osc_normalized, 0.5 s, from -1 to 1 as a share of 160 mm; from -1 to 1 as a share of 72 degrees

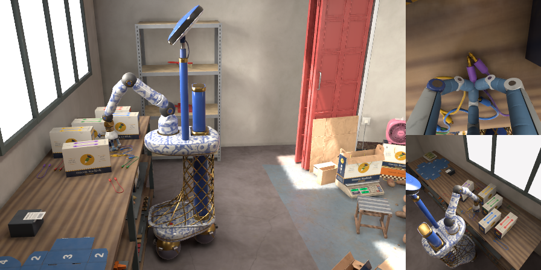R 451 29 7, -9 3 -100, -68 -73 4, 1, tips 0 -7 133, 10 6 134, -5 3 134. Base. Camera -37 2438 1039, -6 -93 -36, -100 6 -1

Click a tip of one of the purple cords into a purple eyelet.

[0.000, -0.002, 0.224, 0.000, 0.000, 0.000, 1.00, 0.000, 0.006, -0.007, -0.008, -0.004, -0.009, 0.010, -0.007, -0.009, 0.000, 0.000, 0.000]
